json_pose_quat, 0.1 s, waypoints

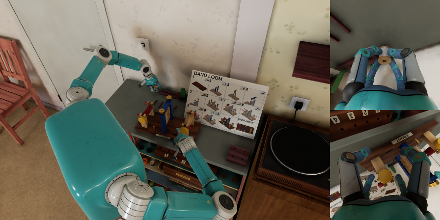R 407 17 92, 25 67 -70, 23 66 72, 83, tips 0 -48 123, 49 0 123, 0 48 123, -48 0 123. L 553 501 39, 26 0 -96, -68 71 -19, 22, tips 0 16 122, 17 0 123, 0 -20 122, -19 0 122. Base. Camera -12 -630 1125, 33 61 -72, 83 -55 -8
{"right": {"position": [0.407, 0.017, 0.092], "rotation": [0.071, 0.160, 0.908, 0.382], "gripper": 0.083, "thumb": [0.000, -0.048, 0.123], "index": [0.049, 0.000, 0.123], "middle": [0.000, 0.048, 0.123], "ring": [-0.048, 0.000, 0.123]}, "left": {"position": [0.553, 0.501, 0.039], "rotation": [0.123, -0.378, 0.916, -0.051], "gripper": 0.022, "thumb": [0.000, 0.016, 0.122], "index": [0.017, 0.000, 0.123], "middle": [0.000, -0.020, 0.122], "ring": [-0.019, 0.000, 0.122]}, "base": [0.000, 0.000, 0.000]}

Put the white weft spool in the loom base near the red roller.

{"right": {"position": [0.407, 0.017, 0.091], "rotation": [0.066, 0.163, 0.909, 0.379], "gripper": 0.084, "thumb": [0.000, -0.049, 0.123]}, "left": {"position": [0.537, 0.476, 0.099], "rotation": [0.129, -0.183, 0.975, -0.019], "gripper": 0.008, "thumb": [0.000, 0.004, 0.116], "index": [-0.002, 0.000, 0.113], "middle": [0.000, -0.001, 0.112], "ring": [0.000, 0.000, 0.112]}, "base": [-0.001, 0.000, 0.001]}
